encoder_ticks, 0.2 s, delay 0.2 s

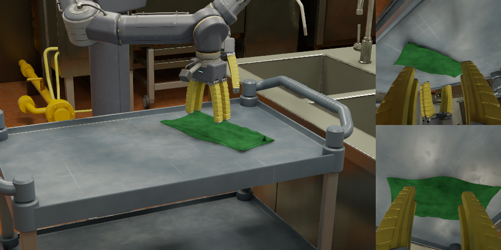R joints 65 36 -62 69 105 -114 -18, 708 -346 900, 1 1 -100, -99 14 -1, 84. L joints 85 3 -107 84 -126 50 -157, 633 -192 922, 30 -46 -84, 84 55 0, 84. Camera 1636 -1638 1466, -57 74 -35, 79 61 1
2787,2459,1341,2828,3238,751,1847,84,3019,2087,827,3002,616,2620,257,84

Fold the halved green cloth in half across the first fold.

2787,2458,1339,2828,3238,748,1838,84,3019,2087,827,3000,618,2618,252,84
